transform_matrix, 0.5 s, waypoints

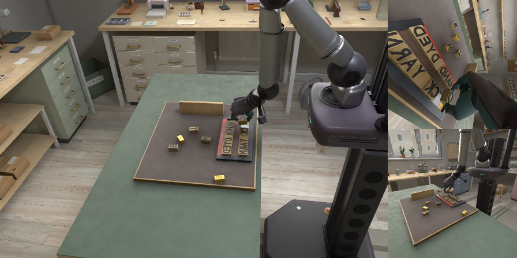R 387 -105 82, -10 -50 -86, 99 2 -13, 18, tips 15 25 124, 15 71 125, 7 45 62, -10 42 56, -22 41 51. Base. Camera 336 1000 901, 18 -77 -62, -98 -18 -7
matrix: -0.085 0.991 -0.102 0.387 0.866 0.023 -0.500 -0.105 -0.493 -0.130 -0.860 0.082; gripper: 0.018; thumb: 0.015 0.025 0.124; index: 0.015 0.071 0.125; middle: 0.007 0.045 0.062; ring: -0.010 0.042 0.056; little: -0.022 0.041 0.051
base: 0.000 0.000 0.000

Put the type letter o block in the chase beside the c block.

matrix: -0.079 0.990 -0.116 0.379 0.865 0.010 -0.502 -0.107 -0.496 -0.140 -0.857 0.066; gripper: 0.003; thumb: 0.016 0.038 0.121; index: 0.017 0.056 0.122; ring: -0.011 0.042 0.056; little: -0.021 0.041 0.051
base: 0.000 -0.001 0.000
